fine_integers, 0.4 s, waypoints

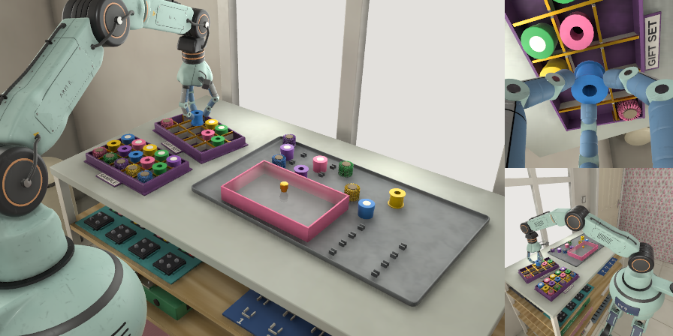R 170 -636 85, 1 1 -100, 81 59 1, 32, tips 0 -24 147, 21 12 146, -21 12 147. Base. Camera -872 300 737, 57 -64 -52, -75 -66 -2
16968,-63615,8503,14178,27987,146,3237,0,-2421,14656,2121,1223,14617,-2067,1190,14680,0,0,0

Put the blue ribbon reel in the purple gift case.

16932,-63697,8102,14162,27957,120,1725,0,-2231,14587,1852,1119,14517,-1803,1030,14613,-21,-2,0
